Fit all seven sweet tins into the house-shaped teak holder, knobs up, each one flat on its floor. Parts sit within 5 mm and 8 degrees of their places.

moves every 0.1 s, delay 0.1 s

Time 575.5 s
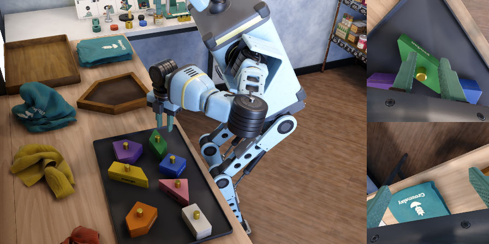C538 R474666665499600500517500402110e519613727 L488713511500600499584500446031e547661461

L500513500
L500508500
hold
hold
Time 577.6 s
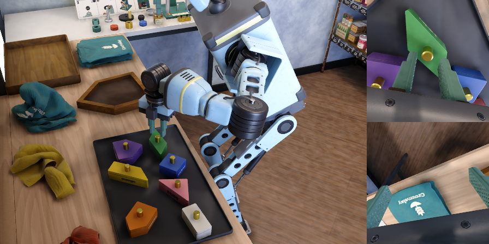C538 R474666665499600500517500402110e519613727 L482712503500600499589500454031e547662461

L500518500e502501500
L500513500501500501500
L499507500
hold
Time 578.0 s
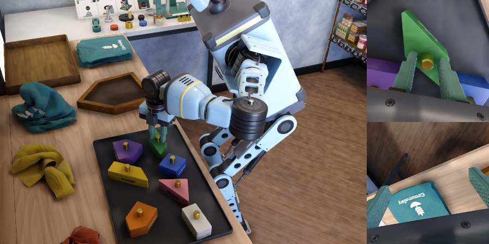C538 R474666665499600500517500402110e519613727 L482718503499600500589500454031e548662461

hold
hold
L500499500500500500482
hold
L500500500
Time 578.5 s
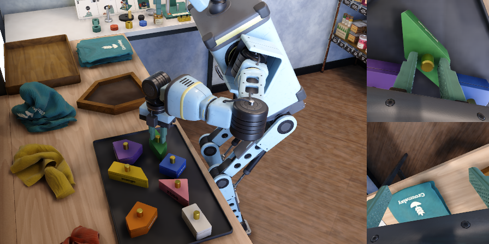C538 R474666665499600500517500402110e519613727 L482718503499600500589501454022e548663461

hold
hold
L500500500500500500496
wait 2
L500482500
L499464501
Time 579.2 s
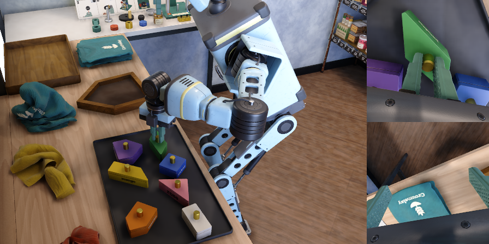C538 R474666665499600500517500402110e519613727 L482718503499600500589500454016e548663461

L496455506500496500500
L492457514500491500500
L484468525500483500500e471478510
L476480534500476499500e461475515
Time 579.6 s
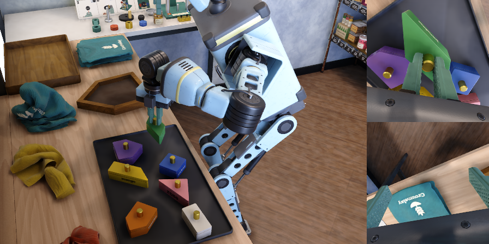C538 R474666665499600500517500402110e519613727 L479700507499600500593501463016e544658462

L471491541501471499500
L469497546501468500500
L468500547501466501500
L468500548501466501500e456483532
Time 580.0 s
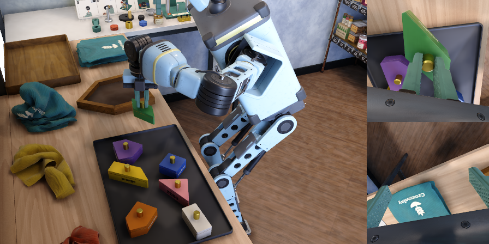C538 R473666665499600500517500402110e519613727 L467696524500600500600500506016e525649470

L468500547501466500500
L468499547500466500500
L468499547500466500500
L469501545501467501500
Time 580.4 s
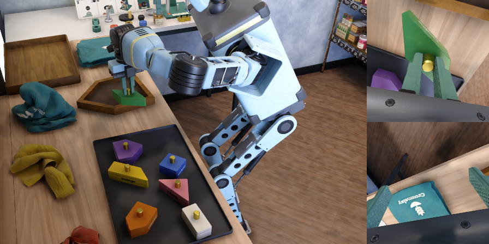C538 R474666665499600500517500402110e519613727 L453696544500600500585500553016e506642485

L470506543501469501500e471494541
L474512538500472500500e475497539
L481520528500479500500
L488526517501487501500
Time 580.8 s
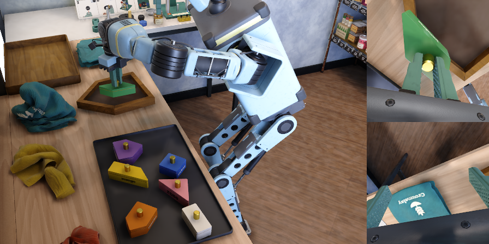C538 R473666665499600500517500402110e519613727 L439701563500600500552500586016e490641505

L494524507501494501500
L498517502
L500508500
hold
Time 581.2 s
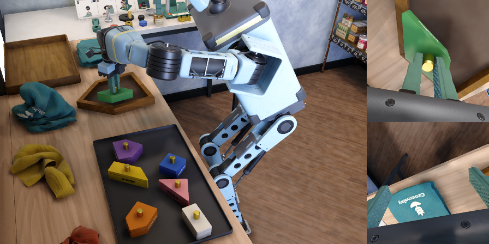C538 R474666665499600500517500402110e519613727 L438709565500600501547500588016e488644506

hold
hold
L501500501499500499500
L503501503
L502503503500501499500
